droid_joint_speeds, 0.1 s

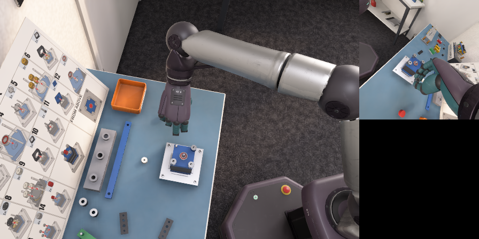R joints 55 42 9 64 26 93 -120, 452 -323 128, 0 0 -100, 33 94 0, 7, tips 15 35 124, 24 58 125, 6 57 125, -10 43 56, -22 42 51. Torso joints 610. Base. Camera 584 14 925, -15 -40 -91, -97 24 6

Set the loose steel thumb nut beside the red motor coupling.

[0.09, -0.43, -0.27, 0.69, 0.47, -1.08, 1.01, 1.00, 0.000, 0.000, 0.000, 0.000, 0.000, 0.000, 0.000, 0.000, 0.000, 0.000, 0.000, 0.000, 0.000, 0.000, 0.000, 0.000, 0.000, 0.000, 0.00]
